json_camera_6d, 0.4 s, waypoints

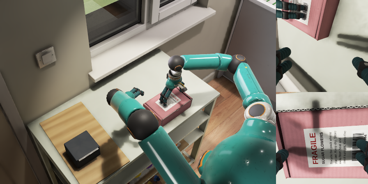R 176 20 1526, 2 64 77, -76 51 -40, 110, tips 0 -64 146, 12 63 147, -12 64 146. L -19 55 1384, 29 13 95, -49 87 2, 99, tips 0 59 146, 12 -58 147, -12 -57 146. Base. Camera 1242, 2 -66 -75
{"right": {"position": [0.176, 0.020, 1.526], "rotation": [0.648, 0.578, -0.496, -0.762, 0.509, -0.401], "gripper": 0.110, "thumb": [0.000, -0.064, 0.146], "index": [0.012, 0.063, 0.147], "middle": [-0.012, 0.064, 0.146]}, "left": {"position": [-0.019, 0.055, 1.384], "rotation": [0.826, 0.467, -0.316, -0.485, 0.874, 0.023], "gripper": 0.099, "thumb": [0.000, 0.059, 0.146], "index": [0.012, -0.058, 0.147], "middle": [-0.012, -0.057, 0.146]}, "base": [0.000, 0.000, 0.000]}

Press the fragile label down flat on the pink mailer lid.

{"right": {"position": [0.198, 0.008, 1.540], "rotation": [0.649, 0.575, -0.498, -0.760, 0.517, -0.393], "gripper": 0.109, "thumb": [0.000, -0.064, 0.146], "index": [0.012, 0.062, 0.147], "middle": [-0.012, 0.063, 0.147]}, "left": {"position": [-0.020, 0.054, 1.383], "rotation": [0.826, 0.468, -0.315, -0.486, 0.874, 0.023], "gripper": 0.099, "thumb": [0.000, 0.059, 0.146], "index": [0.012, -0.058, 0.147], "middle": [-0.012, -0.058, 0.146]}, "base": [0.000, 0.000, 0.000]}
